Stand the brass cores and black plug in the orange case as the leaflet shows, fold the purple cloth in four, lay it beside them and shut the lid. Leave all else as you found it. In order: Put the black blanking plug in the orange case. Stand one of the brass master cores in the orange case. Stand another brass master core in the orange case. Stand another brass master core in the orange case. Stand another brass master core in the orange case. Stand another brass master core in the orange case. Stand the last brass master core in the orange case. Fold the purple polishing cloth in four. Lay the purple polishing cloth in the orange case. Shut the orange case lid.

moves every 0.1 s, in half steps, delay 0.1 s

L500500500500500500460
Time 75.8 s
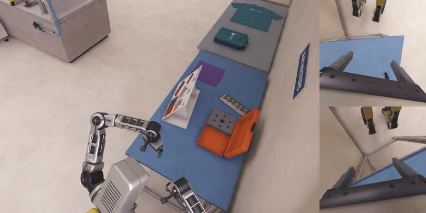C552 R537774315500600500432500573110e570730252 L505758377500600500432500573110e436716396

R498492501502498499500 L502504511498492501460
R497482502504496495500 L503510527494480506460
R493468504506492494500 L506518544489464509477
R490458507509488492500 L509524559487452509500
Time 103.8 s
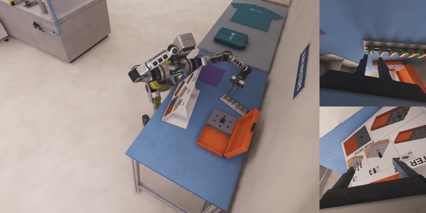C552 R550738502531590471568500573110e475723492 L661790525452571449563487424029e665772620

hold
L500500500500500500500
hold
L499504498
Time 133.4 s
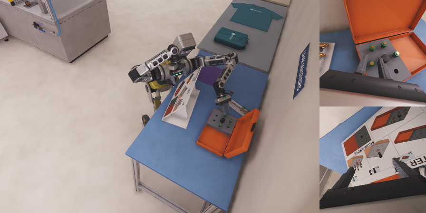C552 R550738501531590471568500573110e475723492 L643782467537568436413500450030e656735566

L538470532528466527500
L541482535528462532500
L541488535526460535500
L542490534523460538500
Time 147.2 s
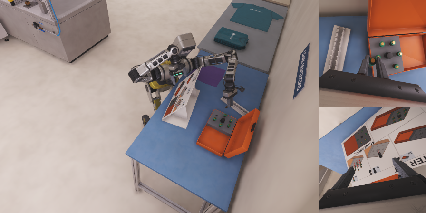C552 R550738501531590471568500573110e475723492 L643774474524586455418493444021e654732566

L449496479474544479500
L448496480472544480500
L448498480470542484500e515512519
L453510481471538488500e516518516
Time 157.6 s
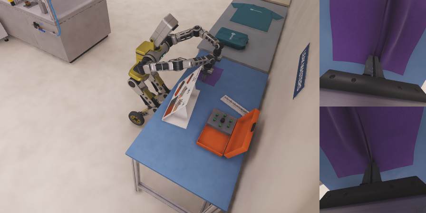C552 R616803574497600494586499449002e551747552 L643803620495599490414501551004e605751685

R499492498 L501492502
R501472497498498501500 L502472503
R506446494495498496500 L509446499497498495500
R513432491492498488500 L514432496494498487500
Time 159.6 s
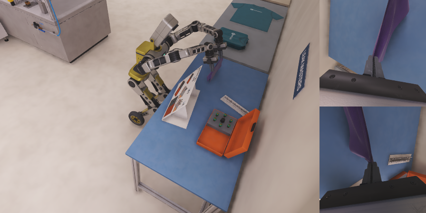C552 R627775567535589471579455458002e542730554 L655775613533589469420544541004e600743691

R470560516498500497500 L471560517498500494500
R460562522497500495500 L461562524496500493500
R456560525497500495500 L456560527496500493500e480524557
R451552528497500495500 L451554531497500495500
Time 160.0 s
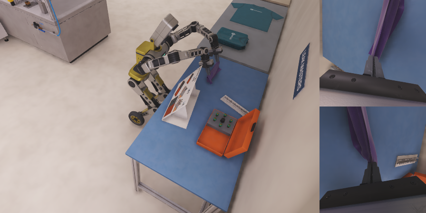C552 R620789572539587469577451459002e539727549 L647789618537587467422549540004e598749702

R445546532497500495500 L446546531497498495500
R441540535497500495500 L441540535497498495500
R440534533497500495500 L441534537498500494500
R450526529498500497500 L451526531498500497500
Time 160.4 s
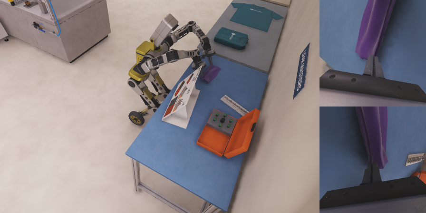C552 R607798579543584467575446460002e536723551 L635798625541584465425553538004e592756714

R464520522499500498520 L464520522499498498518
R481512511 L482512512
Re497494509 L493504504500500500500
hold
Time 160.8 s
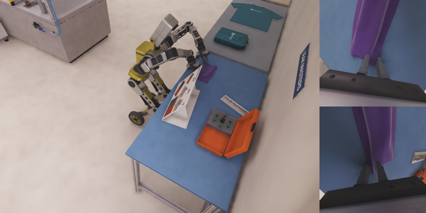C552 R602801582544583467574445461022e535721553 L630801628543583464425555537021e589759718

R498500501 L497498502
R495496503500500500500 L482482509
R490490507 L471460517503500505522
R485484510 L480434513512502518500
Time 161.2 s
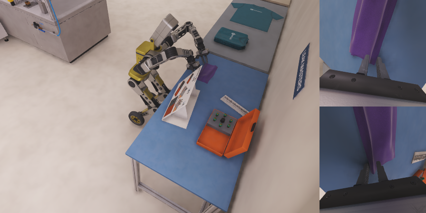C552 R601799583544583466574445461022e534720553 L626796631541584465424553538036e587759720

R482480509500500500522 L498418501520500533518e524434453
R484476508502500503500 L510438486517482532500
R488474508504500507500 L517470479513462523500
R493474504504500509500 L522494476510450515500
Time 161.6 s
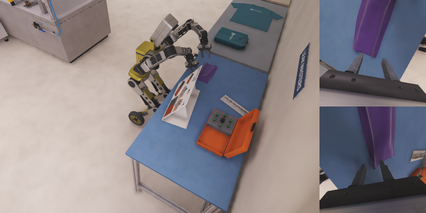C552 R598795584543584468575447460044e532718552 L627784629526594477412533535054e593746708

R498474501505502511500 L521504474508446512500
R502474499507502510500 L513506469505446511500
R503474498507500510500 L505506461503448512500
R502474499506500513500 L498506453503448512500e514470431
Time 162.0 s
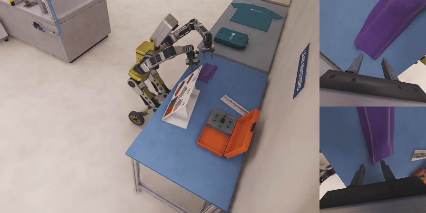C552 R597789585536589471578454457044e531719550 L631784623522597493403522498054e598740693

R503474498506502513500 L493506450501446512500e511472430
R502474499508500509500 L492506448499446510500e509482434
R497474499508496509500 L492508448498448511500e507488435
R490478499508494504500 L494508451496448512500
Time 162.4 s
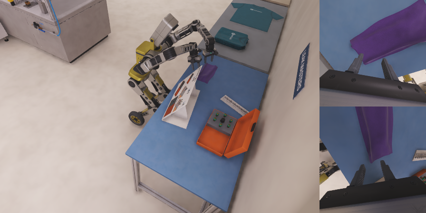C552 R598783584528593476582464455044e531720547 L629786612514599501410514459054e600735678

R484482501508492497500 L496506455496446512500
R482484502508488494500 L500506457495446511500
R482486502509488496500 L502506460494450509500
R485488503508492497500 L503506469494458509500
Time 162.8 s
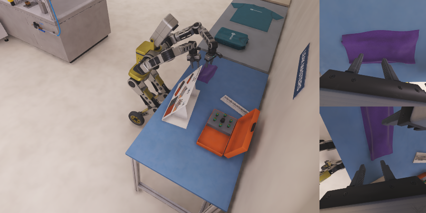C552 R594779585531594484585466459044e527719541 L629787602505600502433505426054e601735667

R489492502505494497500 L502504477494468506500
R494496502502496499500 L501502487497484502500
hold
L502500499500500500500
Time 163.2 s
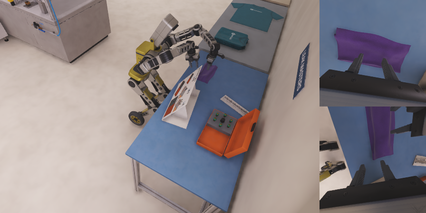C552 R592778585533594488586465462044e525718539 L629788597501600500449500414054e601736664

hold
hold
hold
hold
L495540503499498498500
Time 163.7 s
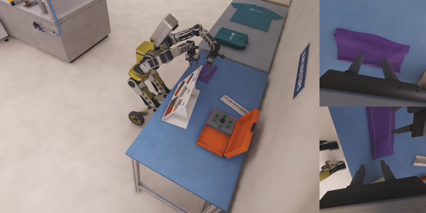C552 R592778585532594488586466462044e525718539 L629788597501600500449500414054e601736664

L490576507499496498500
L493570504500496500500
L498542501
L497524499
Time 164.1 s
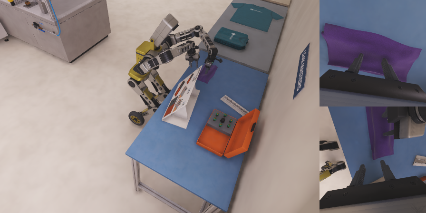C552 R592778585532594488586466462044e525718539 L628801598501600499451500413054e604740666

L500518500
L500512500
L500510500500500500490
L501512502501500502490
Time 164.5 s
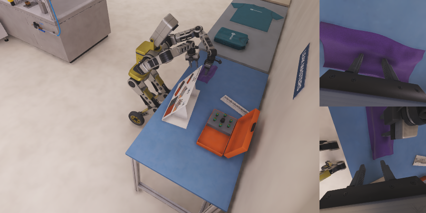C552 R592778585533594488586465462044e525718539 L628803598502600498451499413044e604741667

L501512502501500502490
L501510502503500501490
L501510502503500501490
L501510502501500502490
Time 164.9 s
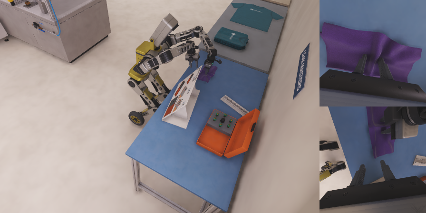C552 R592778585533594488586466462044e525718539 L628803598501600499451500413025e604741667

L499512503500500500490
L499512503502500499490
L501512502503500501490
L501512502504500502492
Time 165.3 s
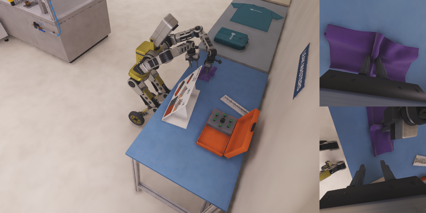C552 R592778585533594488586465462044e525718539 L628803598502600498451499413016e604741667

L499512503501500502492e499498496
L499512503501500502495
L499512503503500501495
L499512503503500501495
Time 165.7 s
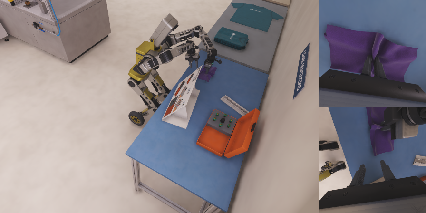C552 R592778585533594488586466462044e525718539 L628803598502600498451499413010e604741667

hold
hold
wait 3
L501492504
L501470504504502502500
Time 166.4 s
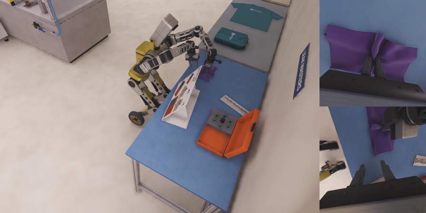C552 R592778585533594488586466462044e525718539 L628802598501600499451500413008e603740667

L501454502
L500454500503500501500
L500472500
hold
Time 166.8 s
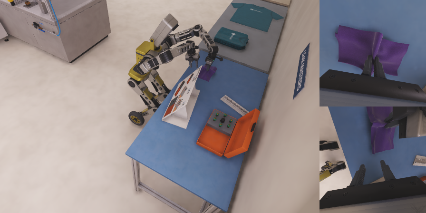C552 R592778585532594488586466462044e525718539 L628794598501600501451501413008e602737666

hold
hold
L491488504
L481474511
L472458516
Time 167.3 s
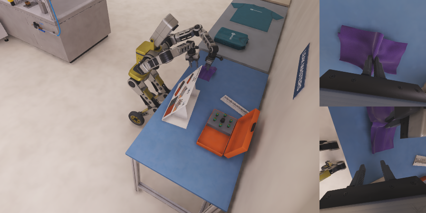C552 R592778585532594488586466462044e525718539 L626792599501600500451501413008e601736667

L466450518498500501500
L465442516
L471434515500498500500
L481428511e478468507
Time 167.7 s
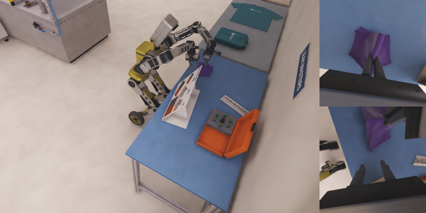C552 R592778585532594488586466462044e525718539 L619780603501600499451500413008e598731672

L486420507499500498500e477466501
L492410506496500493500e474466501
L497402502494500487500
L498412501493500486500
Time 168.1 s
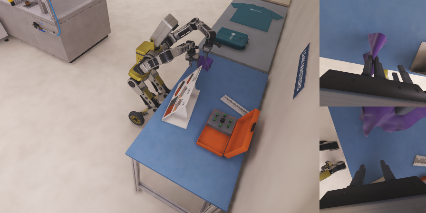C552 R592778585532594488586466462044e525718539 L617761604505600497451500413008e592723672

L499434498493500486500
L500466500
L500490500
hold
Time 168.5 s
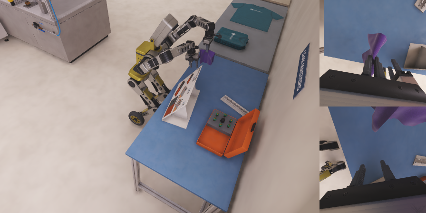C552 R592778585532594488586466462044e525718539 L616749604512599493451500413008e589720673

hold
hold
hold
hold
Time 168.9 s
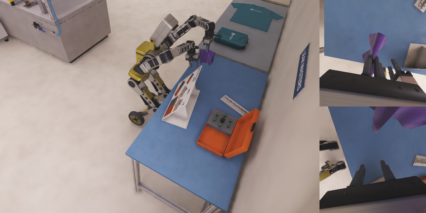C552 R592778585532594488586466462044e525718539 L616749604512599493451500413008e589720673

hold
hold
hold
hold
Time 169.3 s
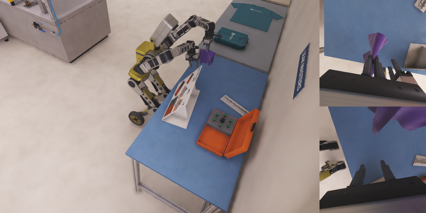C552 R592778585532594488586466462044e525718539 L616750604512599493451500413008e589720673

hold
hold
hold
hold
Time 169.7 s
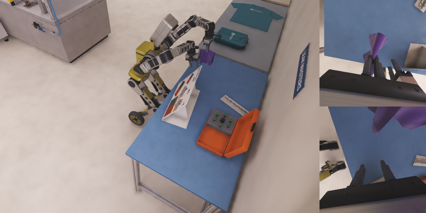C552 R592778585532594488586466462044e525718539 L616750604512599493451500413008e589720673

hold
hold
hold
hold
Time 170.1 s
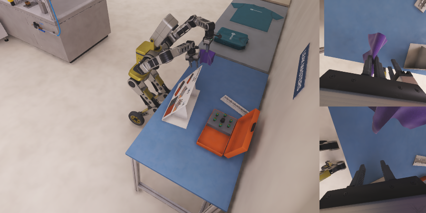C552 R592778585532594488586466462044e525718539 L616750604512599493451500413008e589720673

hold
hold
hold
hold
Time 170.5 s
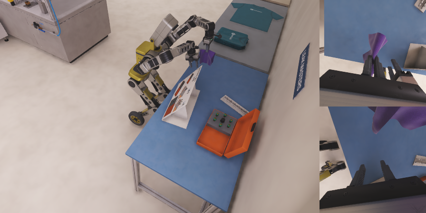C552 R592778585532594488586466462044e525718539 L616750604512599493451500413008e589720673

hold
R500496500 L500494500
R500486500e498484501 L500486500e499484503
R500476500e500472500 L500476500e499472503
R500468500e500464500 L500468500e501464504
R500460500e500460500 L500460500e501460502
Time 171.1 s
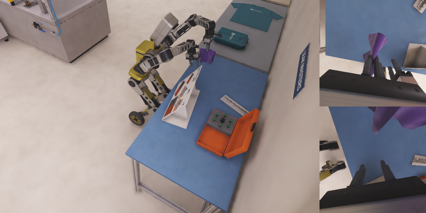C552 R592773585532594488586466462044e525713539 L617744604512599493451500413008e589715673

R501450502e498456501 L500450500e499456498
R498446501e498456501 L500446500e498456497
R500452500e497458499 L500452500e497456499
R500460500e500460500 L500460500e498458501
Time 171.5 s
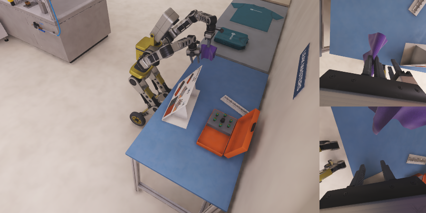C552 R592761585533594488586465462044e525703539 L617733604512599493451500413008e589705672

R500462500e500460500 L500462500e501460502
R500460500e500458500 L500458500e501460502
R500458500e500458500 L500458500e500458500
R500460500e500460500 L500460500e499460503
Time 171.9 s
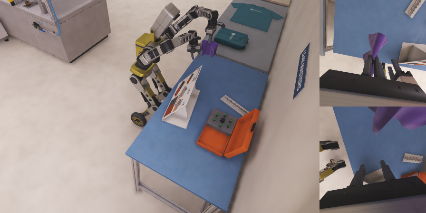C552 R592754585533594488586466462044e525694539 L617725604512599493451500413008e589696672

R500460500e499460498 L500460500e500460500
R500460500e499460498 L500458500e500460500
R500462500e500460500 L500462500e501460502
R500462500e500460500 L500462500e501460502
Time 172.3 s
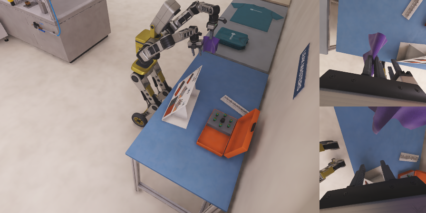C552 R592745585533594488586466462044e525685539 L616716604512599493451500413008e589687672

R500460500e500460500 L502460499e501460502
R500458500e499458498 L500458500e498458501
R500458500e499458498 L500458500e498458501
R500458500e497458499 L500458500e498458501
